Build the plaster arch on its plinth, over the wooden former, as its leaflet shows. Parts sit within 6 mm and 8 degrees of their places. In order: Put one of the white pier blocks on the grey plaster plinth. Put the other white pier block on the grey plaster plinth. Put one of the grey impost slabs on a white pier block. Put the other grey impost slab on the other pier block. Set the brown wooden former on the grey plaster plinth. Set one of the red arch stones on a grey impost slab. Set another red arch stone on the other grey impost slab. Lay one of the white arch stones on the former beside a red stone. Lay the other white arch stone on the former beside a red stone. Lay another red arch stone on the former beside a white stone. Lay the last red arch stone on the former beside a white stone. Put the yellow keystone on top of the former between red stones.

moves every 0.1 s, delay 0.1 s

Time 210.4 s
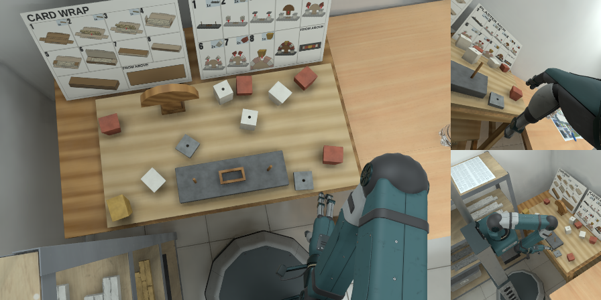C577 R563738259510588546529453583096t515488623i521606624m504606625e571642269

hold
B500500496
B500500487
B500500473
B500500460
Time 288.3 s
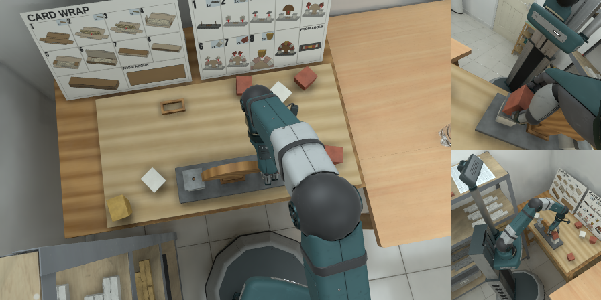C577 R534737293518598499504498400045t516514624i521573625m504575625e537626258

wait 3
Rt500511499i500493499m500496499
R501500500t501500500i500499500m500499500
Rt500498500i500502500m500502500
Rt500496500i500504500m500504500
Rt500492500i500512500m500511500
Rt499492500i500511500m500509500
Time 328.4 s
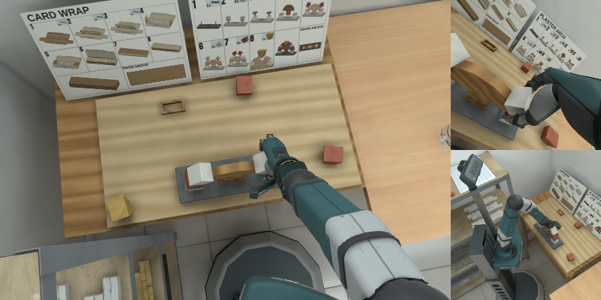C577 R529724293494599491490509599066t515506625i521587626m504587626e549595224

R493465537
R491486553501501501500
R490508560502502501500
R490523560502502501500
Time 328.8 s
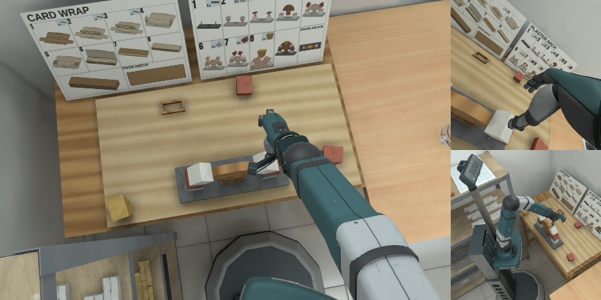C577 R526710307492599492491507599077t515501624i521593626m504593626e550594222

R491530559503502501500
R491535556503502502500
R492539554504502502500
R492542552
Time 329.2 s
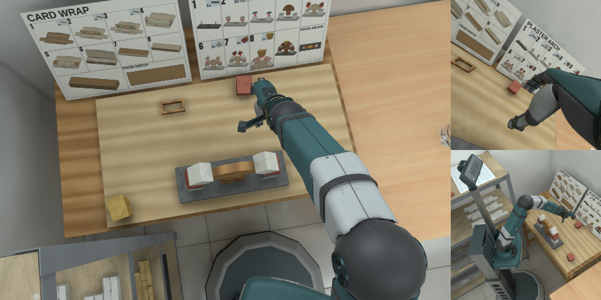C577 R522722332490599494494505600077t515500624i521593626m504593626e545608244

R493544550503501501500
R493544546503502501500
R494542542503502502500
R496535530503501501500
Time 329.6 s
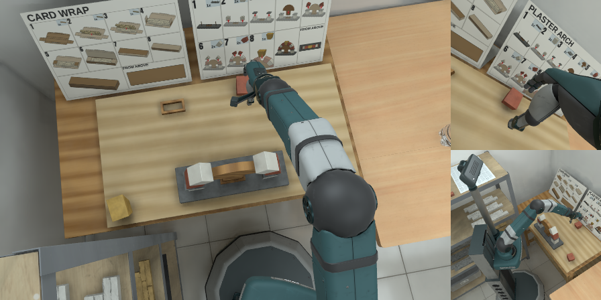C577 R518742356489599497496502600077t515500624i521593626m504593626e542635264

R499527517
R500515507
R501506502
hold
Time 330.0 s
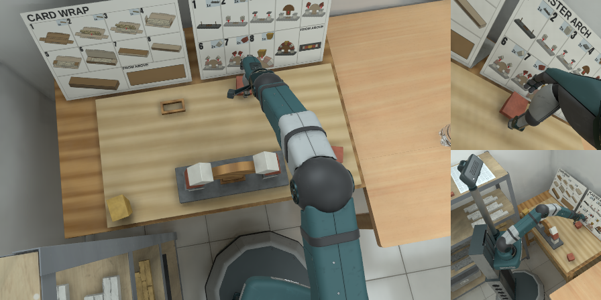C577 R517751363488599499496500600078t515500624i521593626m504593626e541643268

hold
R500508500t500505500i500497500m500495500
R500515500
R500519500i500497500
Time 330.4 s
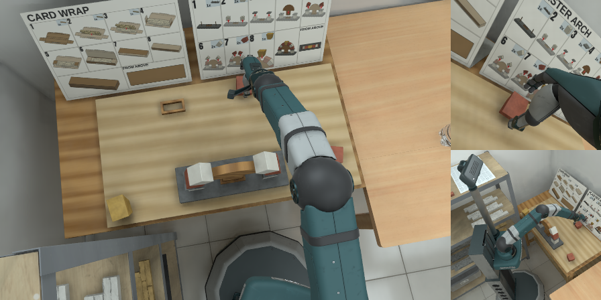C577 R517752363488599500496500600076t515501624i521593626m504592626e541644268

R500517500t500504500i500497500m500495500
R500514499t500504500i500497500m500495500
R500510500t500504500i500497500m500495500
Rt500504500i500497500m500495500
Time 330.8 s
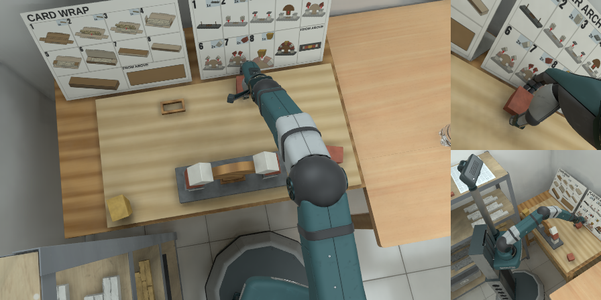C577 R517760362488599500496500600065t515507624i521588626m504586626e541649270

Rt500504500i500497500m500495500
Rt500504500i500497500m500495500
Rt500504500i500496500m500495500
Rt500504500i500496500m500494500
